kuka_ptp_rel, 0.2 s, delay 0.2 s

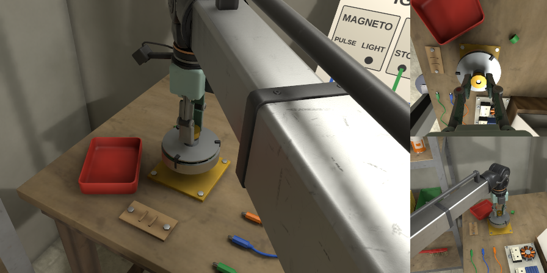R joints 51 91 187 179 0 -91 126, 569 -641 104, 0 0 -100, 5 -100 0, 30. Torso joints 589. Base. Camera 363 -194 481, 29 -72 -62, -91 -41 5

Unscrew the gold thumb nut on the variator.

PTP_REL {A1 -0.03, A2 0.08, A3 -0.3, A4 -0.2, A5 -0.09, A6 0.01, A7 -25.36}
GRIP(24.3)
